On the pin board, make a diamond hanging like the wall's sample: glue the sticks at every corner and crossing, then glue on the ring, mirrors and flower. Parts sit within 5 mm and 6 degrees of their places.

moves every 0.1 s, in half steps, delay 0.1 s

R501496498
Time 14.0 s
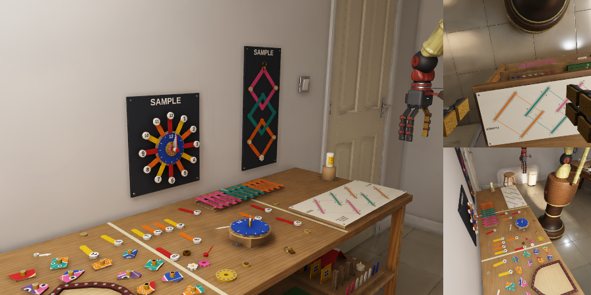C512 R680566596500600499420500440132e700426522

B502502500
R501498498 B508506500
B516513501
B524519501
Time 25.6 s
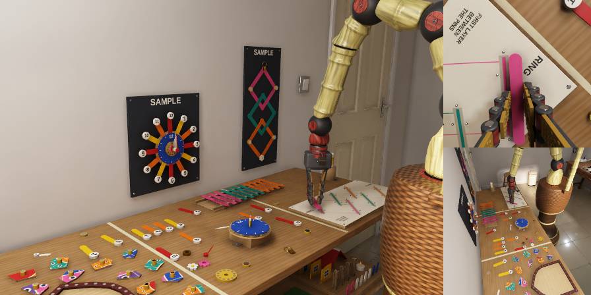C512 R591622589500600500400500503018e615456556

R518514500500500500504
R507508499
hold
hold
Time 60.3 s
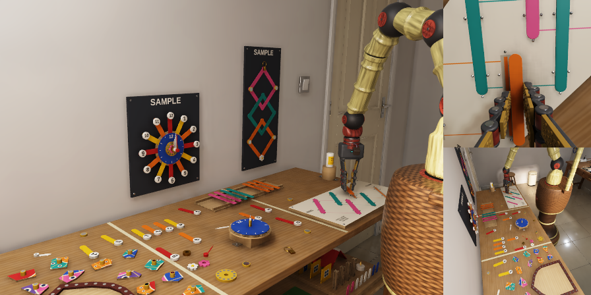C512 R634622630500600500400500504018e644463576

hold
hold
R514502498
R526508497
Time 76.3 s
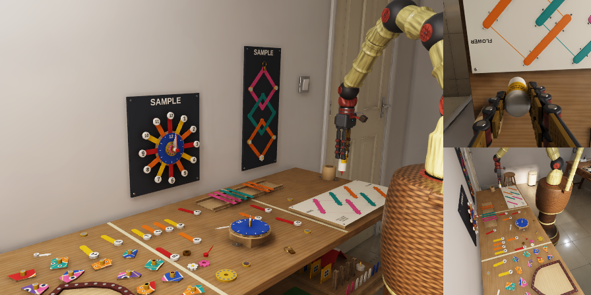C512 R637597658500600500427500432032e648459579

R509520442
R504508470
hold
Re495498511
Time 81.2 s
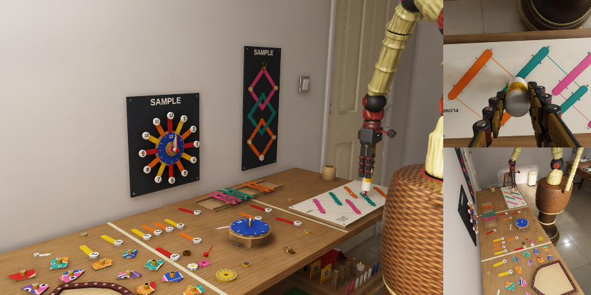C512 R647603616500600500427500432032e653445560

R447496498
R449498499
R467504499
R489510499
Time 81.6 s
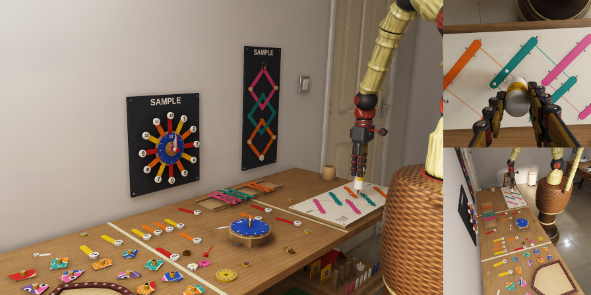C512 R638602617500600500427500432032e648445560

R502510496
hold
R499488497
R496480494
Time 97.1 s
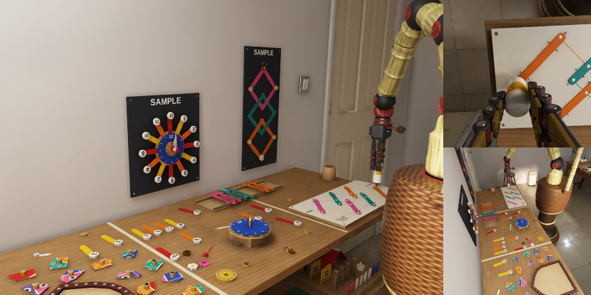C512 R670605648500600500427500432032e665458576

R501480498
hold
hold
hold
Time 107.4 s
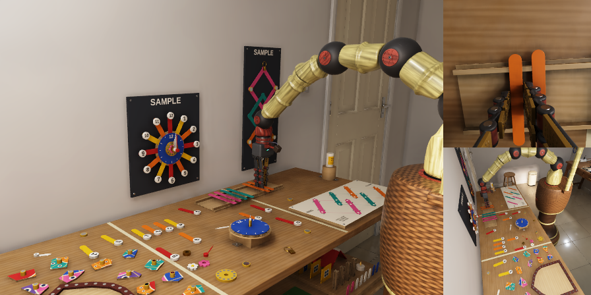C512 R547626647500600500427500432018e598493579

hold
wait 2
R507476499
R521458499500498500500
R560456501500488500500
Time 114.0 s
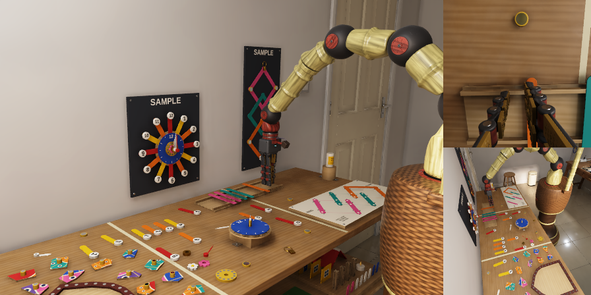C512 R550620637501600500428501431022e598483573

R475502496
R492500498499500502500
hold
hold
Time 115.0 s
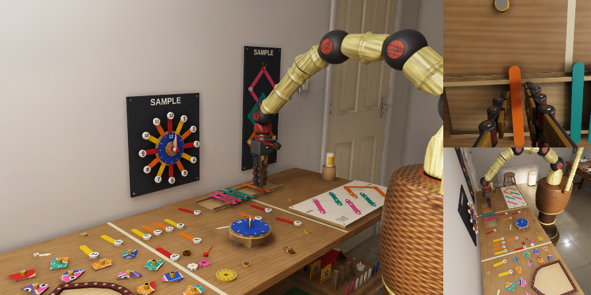C512 R545621637500600500428500431022e596485573

hold
R496508507500498500500
R492520512500496500500
R493526510
R498520504
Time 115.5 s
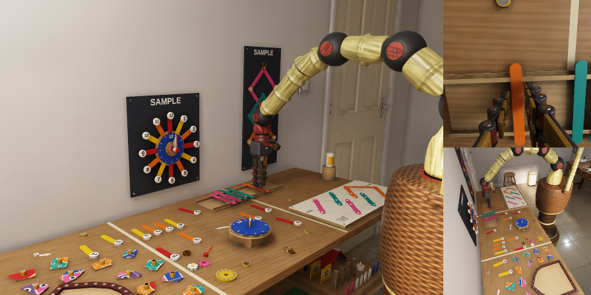C512 R544624639501600500429500430022e595489574

hold
hold
hold
R503498499500500500494
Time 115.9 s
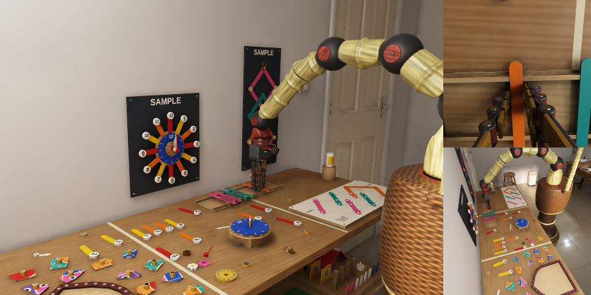C512 R543625639500600500429500430022e595490575

hold
hold
hold
hold
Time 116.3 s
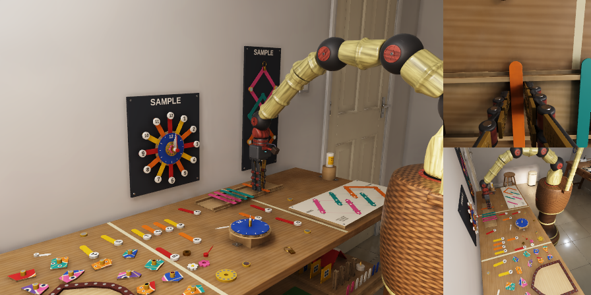C512 R543626639501600500429500430018e595490575

hold
hold
R503496499501500503497
hold
R503496499500500500500
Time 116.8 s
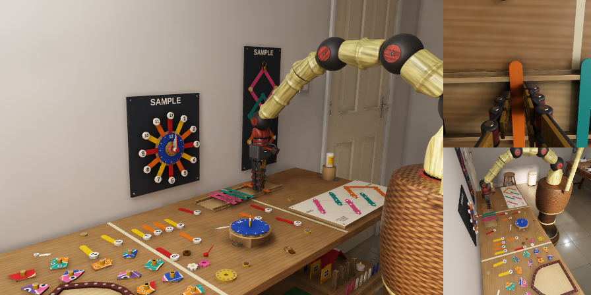C512 R543626639500600500429500430018e595490575

R503496499
hold
hold
R507476499
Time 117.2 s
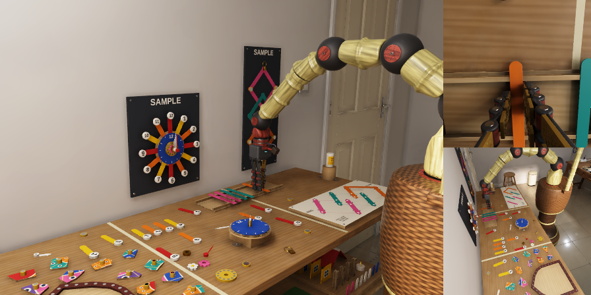C512 R543626639500600500429500430018e595490575

R518458496500498500500
R555456490500490500500
R595472481500482500500
R621486478500476500500
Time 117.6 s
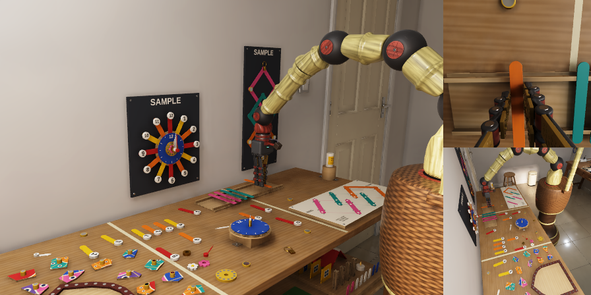C512 R547620638500600500431500428018e598484573

R626492476500474500500
R629498476498474499500
R627498475498474499500
R627498475498474499500
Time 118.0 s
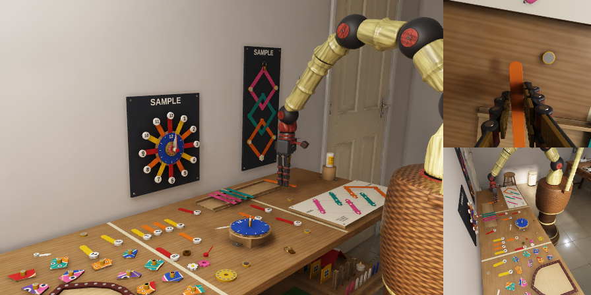C512 R575619633499600500446500416018e614470572

R627498475499474497500
R629498476501474498500
R627498475501474498500
R627498475499474497500
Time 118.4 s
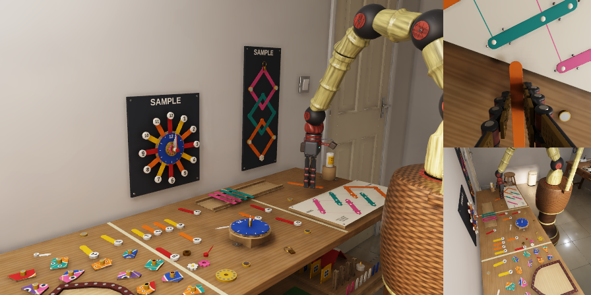C512 R598619628499600500461500408018e624464572

R626496476499474497500
R627498475499474497500
R627496475501476498500
R625498474499474497500
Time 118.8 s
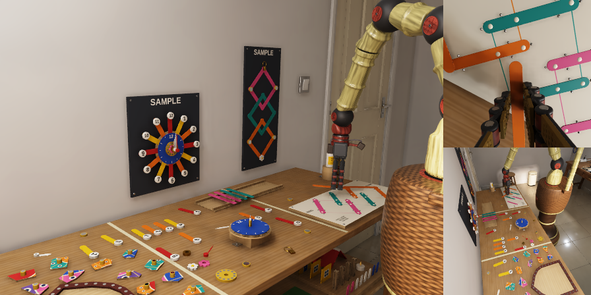C512 R627619623499600500480500402018e642458571

R620498475499474497500
R605502479499480497500
R588508482501488498500
R568512485
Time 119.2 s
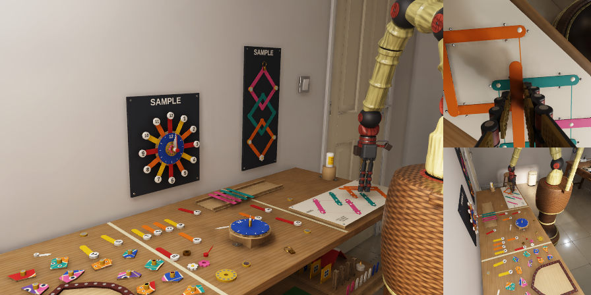C512 R650619618499600500496500400018e655457570

R550514489
R528508494
hold
hold
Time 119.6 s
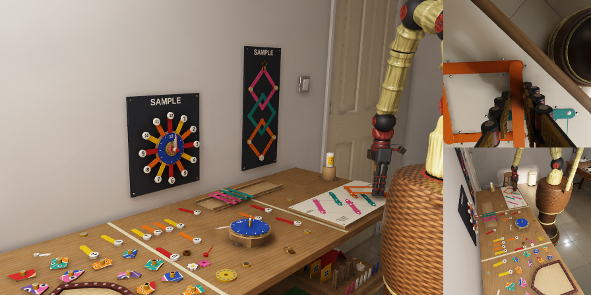C512 R658622616499600500497500400018e659458571

hold
hold
hold
R499498497
hold
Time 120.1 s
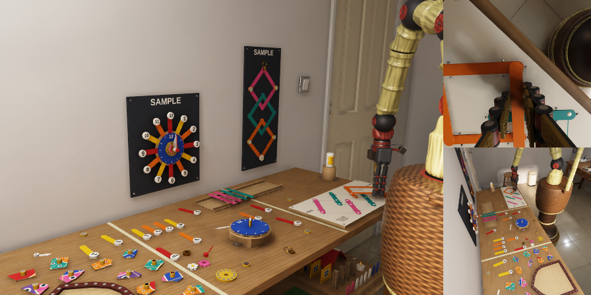C512 R658622616500600500497500400018e659458571

hold
R499496497
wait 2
R502502496
R502510496500498500500
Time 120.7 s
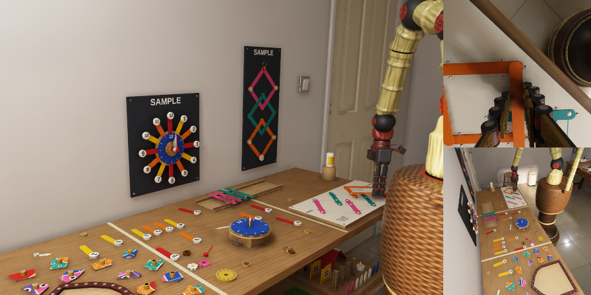C512 R658623616500600500497500400018e659458571

R502512496
R501510498500500500504
R501504498
hold
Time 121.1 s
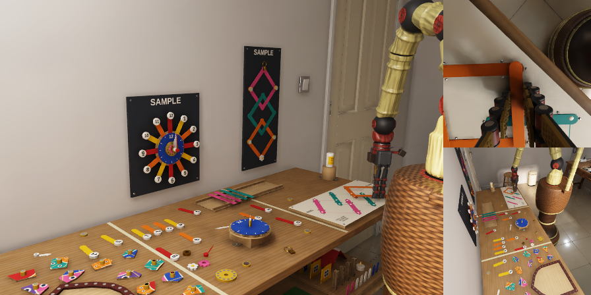C512 R659625616500600500497500400018e659460572

hold
hold
hold
hold
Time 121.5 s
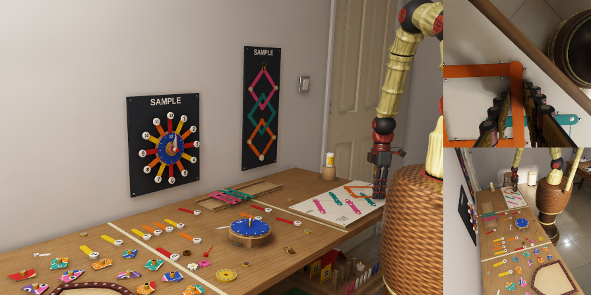C512 R659625616500600500497500400022e659460573

hold
R495478497
R483460498500502500500
R444458501500510500500
R402472500500518500500
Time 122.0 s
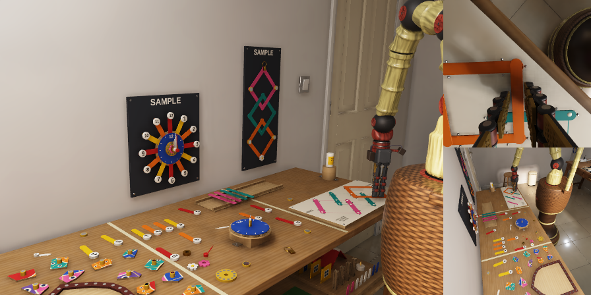C512 R656621616500600500496500400022e656456570

R373488503500522500500
R367494507500522500500
R368498505499524502500
R368496505501524503500
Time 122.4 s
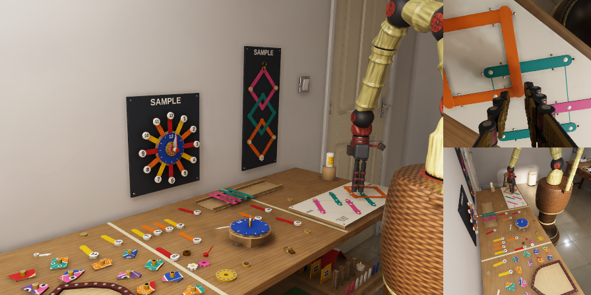C512 R635619617501600500483500401022e644457569

R369496503501524503500
R366496504501522503500
R365496506501524503500
R366498504499524502500
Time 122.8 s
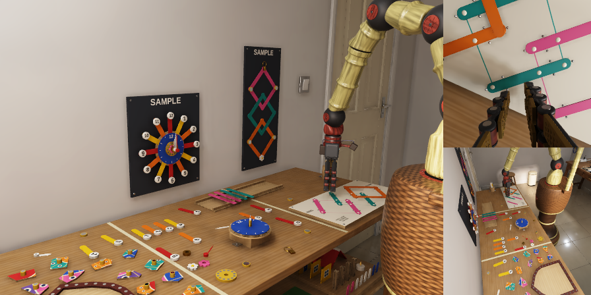C512 R608618619501600500467501406022e629459568

R368498505499524502500
R368498505501522503500
R369496506501524503500
R369496506501524503500
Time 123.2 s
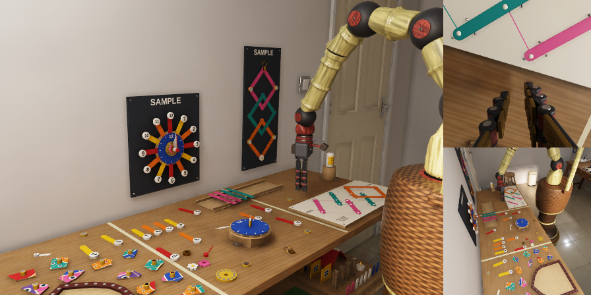C512 R578619620501600500450501413022e611466566

R369496506501524503500
R369496506501522503500
R369496506501524503500
R374498506501524503500
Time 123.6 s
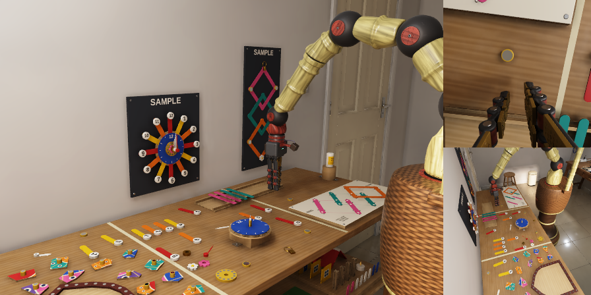C512 R551618622501600500437501423022e597475565

R390500505499518502500
R408502505500512504500
R430504505
R447506502501502503500
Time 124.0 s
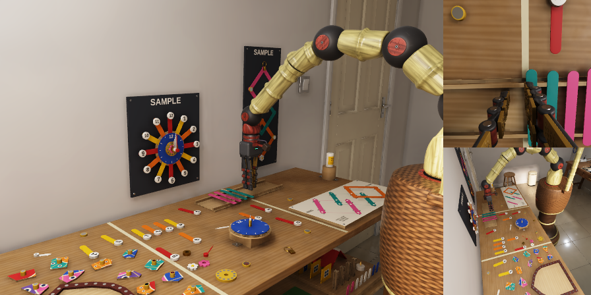C512 R531619623501600500428501430022e589483565

R472504502
hold
hold
hold
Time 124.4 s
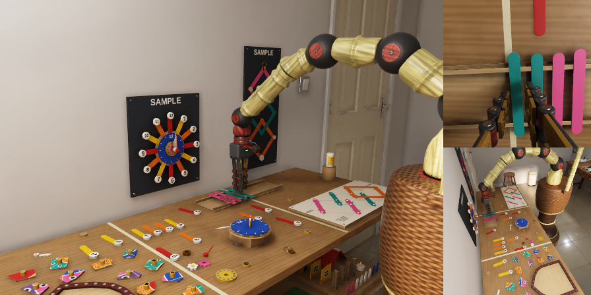C512 R523621623501600500428500431022e585488565

hold
hold
R504496500
R504496500
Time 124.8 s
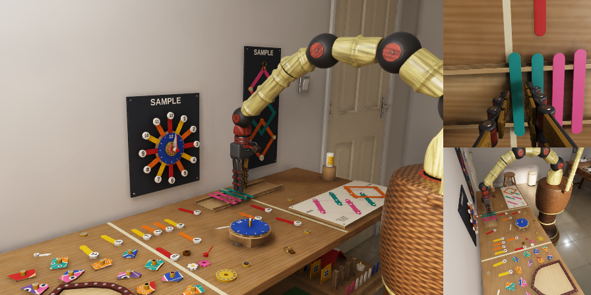C512 R523621623500600500428500431022e585488565

hold
hold
R493502510
R484508519500498500500
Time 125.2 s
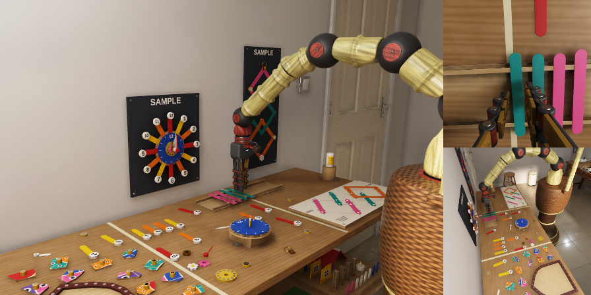C512 R523621623500600500428500431022e585488565

R477514524
R478516522500498500500
R486514515
R496510507
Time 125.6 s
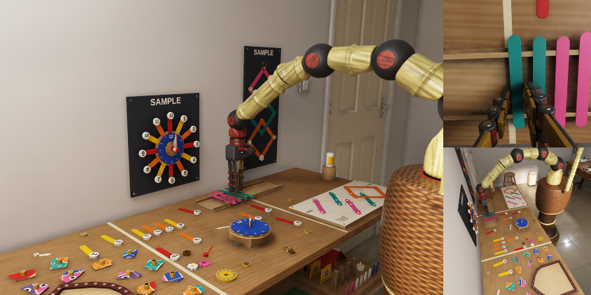C512 R518624628501600500428500430022e583496567

hold
R503498499
hold
R503498499500498500494
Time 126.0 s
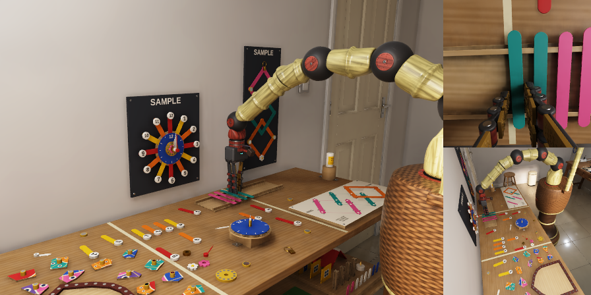C512 R518626629500600500429500430022e583498568

R503496499
hold
hold
hold
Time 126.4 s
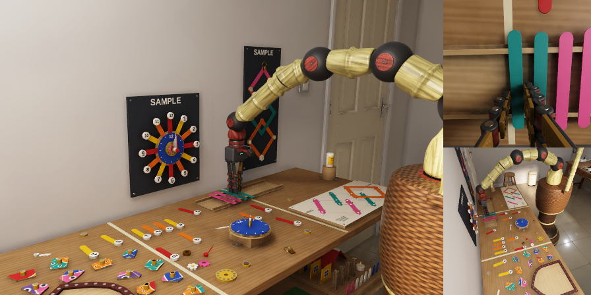C512 R518626629501600500429500429018e582498568

hold
R503496499501500503497
hold
R503496499500500500500
hold
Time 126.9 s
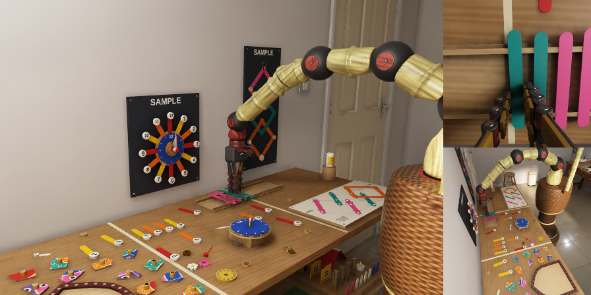C512 R518626629500600500429500429018e583498568

hold
hold
R509474500
R521456499
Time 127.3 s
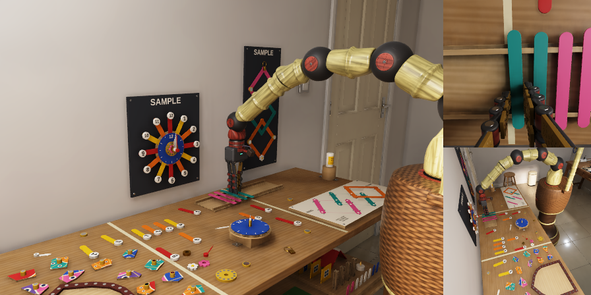C512 R518626629500600500429500429018e583497567

R558452500502490501500
R602472498500478500500
R631486499498472499500
R636492501498470499500
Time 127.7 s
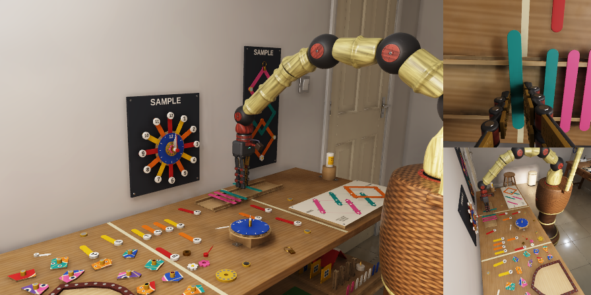C512 R528619628500600501434501425018e589486567

R635498499498470499500
R635498499500472500500
R635498499501472498500
R637496500499472497500
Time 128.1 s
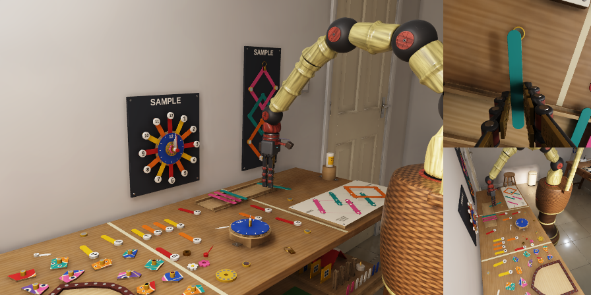C512 R555619628499600500451500413018e602475569

R635496499499470497500
R637498500499472497500
R635498499501472498500
R635498499499472497500
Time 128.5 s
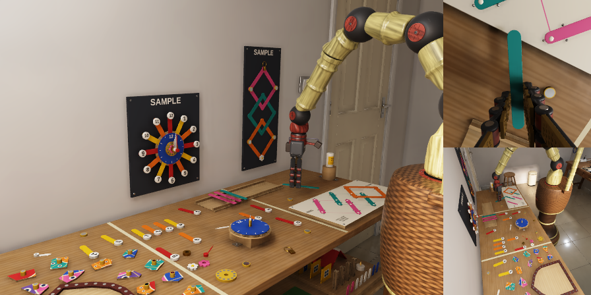C512 R583619628499600500470500405018e616467570

R634496501499470497500
R631498499499472497500
R614502500501478498500
R595508499501484498500
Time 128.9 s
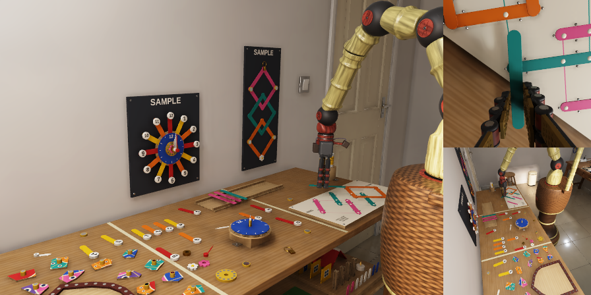C512 R613619628499600500492500400018e634462572

R572514499
R554516500
R530512499
hold
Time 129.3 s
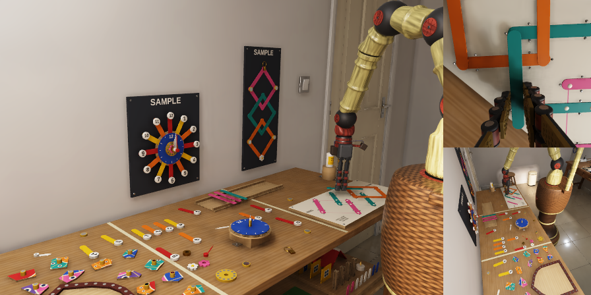C512 R626622628500600500497500400018e640463574

hold
R500496496500500500500
hold
R501496498
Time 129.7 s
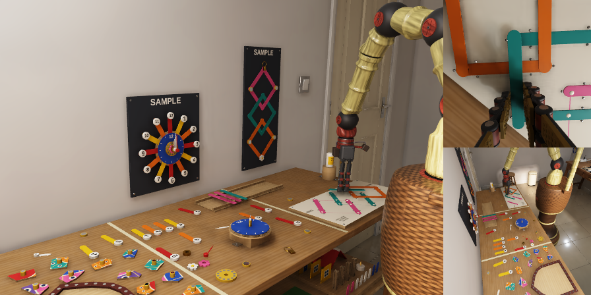C512 R627622628500600500497500400018e640463575

hold
hold
hold
R497496496
R496496496
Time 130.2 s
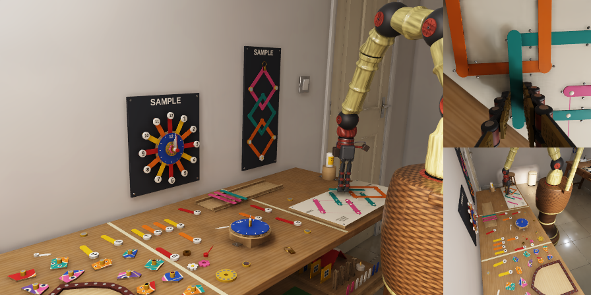C512 R627622628500600500497500400018e640463575

hold
hold
hold
R502504496
R504512496
